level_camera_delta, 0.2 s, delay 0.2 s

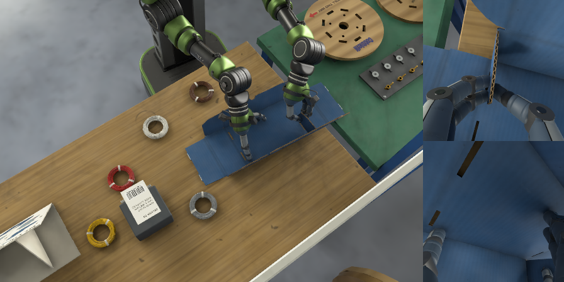R 145 1197 552, 43 90 -10, 29 -4 95, 126, tips 0 -74 146, 12 72 147, -12 74 147. L 297 1169 608, 27 90 -35, -79 0 -62, 0, tips 0 3 143, 12 -11 144, -12 -11 146. Base. Camera 1217, 0 91 41, 100 0 0

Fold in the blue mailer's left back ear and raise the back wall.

R498518503500501502488t500513505i500469507m500500500 L497529501500495501500t500484491i500512496m500519490
